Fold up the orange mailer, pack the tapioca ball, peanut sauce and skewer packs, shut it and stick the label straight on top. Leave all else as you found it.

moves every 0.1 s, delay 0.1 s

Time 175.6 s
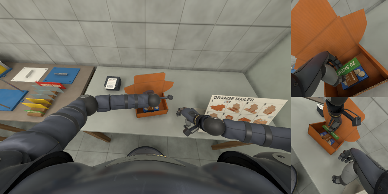C558 R553655300499600500466500594060t515510624i521585625m504584625r488585621l473583611e632577250 L508667342500600503515502401025t515479625i521439626m504439625r487440622l473443610e433605300 E500558

L501507500
L501519500
L500526499
L500527499
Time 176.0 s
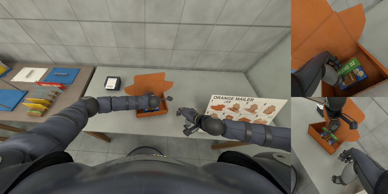C558 R553655300499600500466500594060t515510624i521585625m504584625r488585621l473583611e632577250 L508674342500600502515502401025t515479625i521439626m504439625r487441622l473443610e434608298 E500558

L500523500
L501517500
L501511500e504501500
L500509499
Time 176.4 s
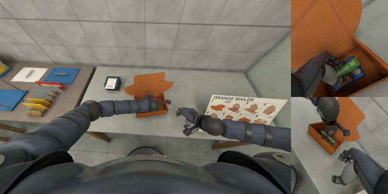C558 R553655300499600500466500594060t515510624i521585625m504584625r488585621l473583611e632577250 L508682342500600503514503401025t516479625i521439626m504439625r487441621l473443610e437610296 E500558

L499508499t500493499i500504499m500502499
L498508499t499500500i500499500m500499500
Lt500501500i500498500m500498500r500498500l500498500
Lt500503500i500497500m500497500r500496500l500497500
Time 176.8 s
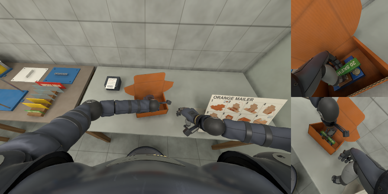C558 R553655301499600500466500594060t515510624i521585625m504584625r488585621l473583611e632577250 L509682343500600503514503401027t516479625i521437626m504438625r487441621l473443610e437610297 E500558

Lt500504500i500497500m500496500r500495501l500495500
Lt500508500i500489499m500490500r500488500l501492500
Lt500510500i500486499m500489500r500489500l498483500
Lt499510500i500487499r500489500l499485500
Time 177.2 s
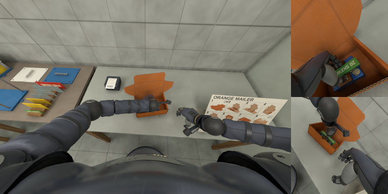C558 R553655301499600500466500594060t515510624i521585625m504584625r488585621l473583611e632577250 L509682343501600502515502401038t516481624i521428625m504428625r487430621l473433610e437610297 E500558

Lt499510500i500496500l500490500
Lt499510500i500501500l501496499
Lt499510501
Lt499504501
Lt500497501i500501500m500501500
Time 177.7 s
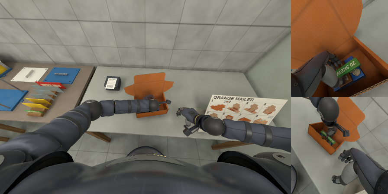C558 R553655301499600500466500594060t515510624i521585625m504584625r488585621l473583611e632577250 L508682343501600502515502401043t515482623i521424625m504425625r487424622l473422609e437610297 E500558

Lt500492500i500503500m500502500
L499500498t500489499i500505499m500503499
L498488500t500502501i500500501m500499500
L498472501t499506501i500498500
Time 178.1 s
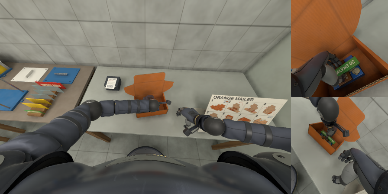C558 R553655300499600500466500594060t515510624i521585625m504584625r488585621l473583611e632577250 L508680342500600502515502401032t515474623i521427625m504427624r487424622l473422609e436610297 E500558

L498459500e490486511
L490458495i500499500e483485510
L477465489t500501500e471488504
L467473485e464490499
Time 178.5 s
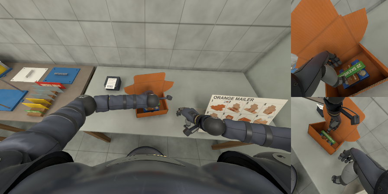C558 R553655300499600500466500594060t515510624i521585625m504584625r488585621l473583611e631577250 L503664340500600503515503401042t514482624i521425625m504425625r487424622l473422609e427604300 E500558

L463477484e461491496
L465482484e464491494
L470486486
L480490490
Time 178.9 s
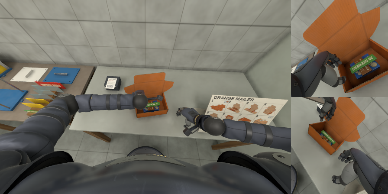C558 R553655300499600500466500594060t515510624i521585625m504584625r488585621l473583611e632577250 L488655333500600503515503401042t514482624i521425626m504425625r487424622l473422609e412600297 E500558

hold
L499500499
hold
hold
